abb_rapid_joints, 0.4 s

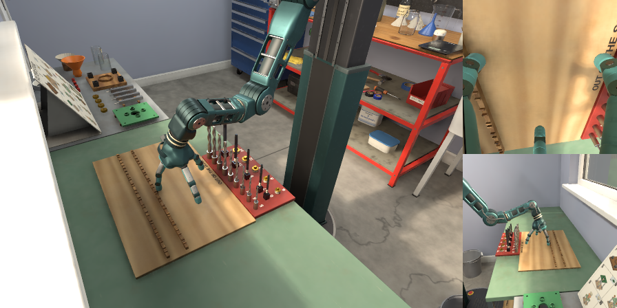R joints -19 25 82 -21 -85 -137, 522 128 38, -14 7 -99, -89 43 16, 148, tips 0 -84 153, 73 42 152, -73 42 153. Torso joints 652. Base. Camera 715 791 657, -37 -71 -60, -89 45 1
MoveAbsJ [-19.1,25.0,82.4,-21.3,-84.9,-137.4], vmax, fine, tool0;
g_MoveTo 147.8;
Set_thumb [0.0,-84.3,152.6];
Set_index [72.8,42.0,152.4];
Set_middle [-73.2,42.3,152.7];
Set_torso [652.3];
Set_base [0.0,0.0,0.0];

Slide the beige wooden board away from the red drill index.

MoveAbsJ [-19.0,25.9,80.8,-21.3,-84.2,-137.2], vmax, fine, tool0;
Set_thumb [0.0,-84.0,152.6];
Set_index [72.8,41.8,152.4];
Set_middle [-72.5,41.6,152.8];
Set_base [0.1,0.0,0.0];
